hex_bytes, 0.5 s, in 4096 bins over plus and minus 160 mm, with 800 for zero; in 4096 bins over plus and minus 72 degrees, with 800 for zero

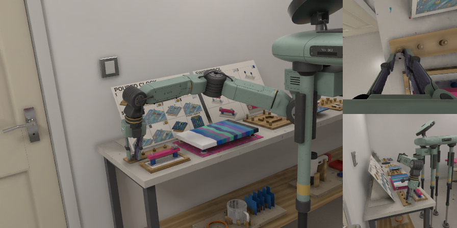R -196 505 1296, -16 97 20, 92 7 39, 23. Base. Camera 539, -2 26 96, 100 9 0

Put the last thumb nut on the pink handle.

8477FB6A88037FB79FDC3800800800
